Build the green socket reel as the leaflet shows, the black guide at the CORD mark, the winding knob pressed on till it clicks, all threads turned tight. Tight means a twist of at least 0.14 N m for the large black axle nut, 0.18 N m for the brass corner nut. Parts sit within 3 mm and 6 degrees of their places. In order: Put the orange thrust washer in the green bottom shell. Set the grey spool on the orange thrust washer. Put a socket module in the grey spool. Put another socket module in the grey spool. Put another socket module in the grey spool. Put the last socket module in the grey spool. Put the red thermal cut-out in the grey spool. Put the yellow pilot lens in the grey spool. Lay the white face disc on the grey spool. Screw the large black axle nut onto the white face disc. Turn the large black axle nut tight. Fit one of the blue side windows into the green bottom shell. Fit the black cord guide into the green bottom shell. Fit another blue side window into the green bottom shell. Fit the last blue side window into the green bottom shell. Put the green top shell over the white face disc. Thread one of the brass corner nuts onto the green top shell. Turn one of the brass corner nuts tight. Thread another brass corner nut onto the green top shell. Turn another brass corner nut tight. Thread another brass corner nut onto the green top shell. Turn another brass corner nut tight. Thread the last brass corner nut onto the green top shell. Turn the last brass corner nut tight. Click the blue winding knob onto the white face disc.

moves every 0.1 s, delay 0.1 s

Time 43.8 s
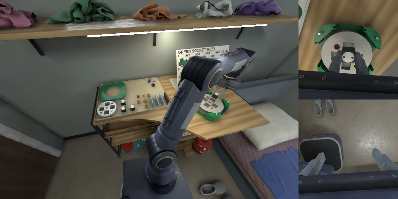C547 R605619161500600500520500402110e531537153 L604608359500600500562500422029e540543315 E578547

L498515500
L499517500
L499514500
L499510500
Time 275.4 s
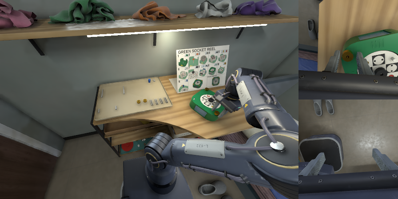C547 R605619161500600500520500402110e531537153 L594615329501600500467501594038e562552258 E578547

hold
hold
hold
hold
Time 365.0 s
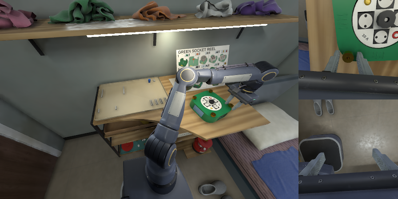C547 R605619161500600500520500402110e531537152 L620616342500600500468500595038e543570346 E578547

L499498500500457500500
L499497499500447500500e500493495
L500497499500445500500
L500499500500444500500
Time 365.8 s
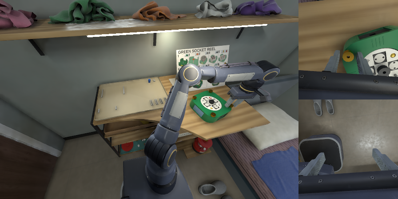C547 R605619161500600500520500402110e531537152 L620615342500600500403500474038e542563341 E578547

L499498500500445500500
L499499500500444500500e501494494
L499499500500444500500
L499499499499443500500
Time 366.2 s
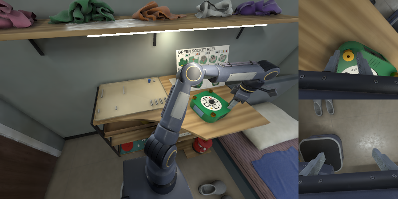C547 R605619161500600500520500402110e531537152 L620615342500600500450500413038e542560338 E578547

L499499499500443499500
L499499500500445499500e500495495
L499499500500445500500
L500500500499445500500
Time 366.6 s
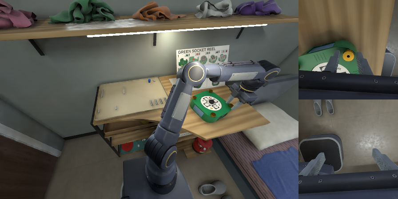C547 R605619161500600500520500402110e531537152 L620615342500600500529500404038e542557335 E578547

L500499499500445500500
L499499500500443500500
L499499500500445499500e500495495
L499499500500445499500
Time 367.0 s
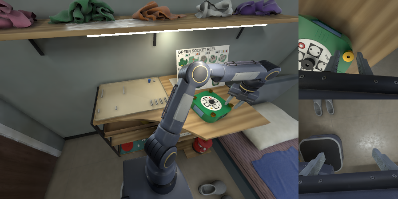C547 R605619161500600500520500402110e531537153 L620615342500600500589500454038e543554332 E578547

L499499500500444500500
L499499499500444500500
L499499499500444500500
L499499500500444499500e501497495
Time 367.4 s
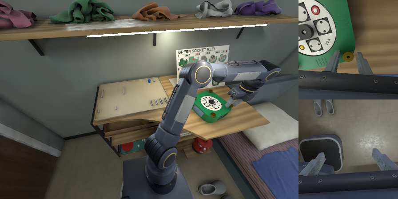C547 R605620161500600500520500402110e531537153 L620615342500600500595500532038e543552329 E578547

L500499500500447499500
L499499500500466500500
L499499499500486500500
hold
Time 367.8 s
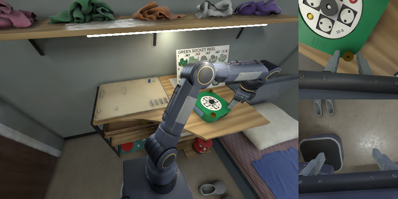C547 R605619161500600500520500402110e531537153 L620615342500600500567500574038e544551327 E578547

L499500500500500499462
hold
hold
hold
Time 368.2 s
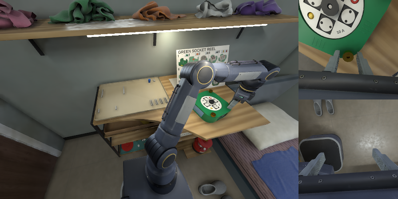C547 R605619161500600500520500402110e531537152 L620615342501600500567499574031e543551327 E578547

hold
hold
L499499500500504500500
L499499500500523501500
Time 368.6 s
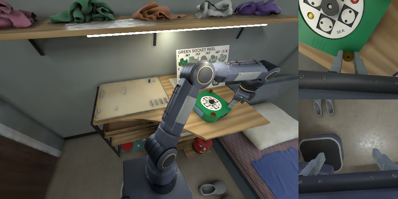C547 R605619161500600500520500402110e531537152 L620615342501600500568499573024e543551328 E578547

L500500500500543501500
L500500499500553500500
L499501499500556500500e498506510
L499501499500556500500
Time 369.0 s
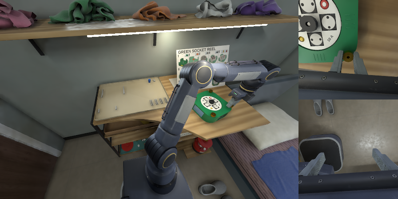C547 R605619161500600500520500402110e531537153 L621615342500600500599500513023e543553330 E578547

L499501499500557500500
L499501499500556500500
L499501499500556500500
L498501499500557500500e500508509
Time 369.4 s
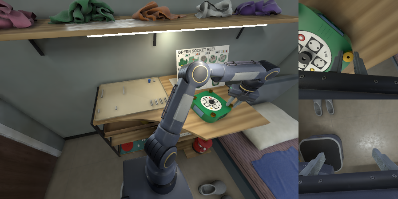C547 R605620161500600500520500402110e531537152 L621615342500600500577500437023e543555333 E578547

L498501500500557500500
L498501500501556500500
L498501500501556500500
L498501500501557501500e501508509
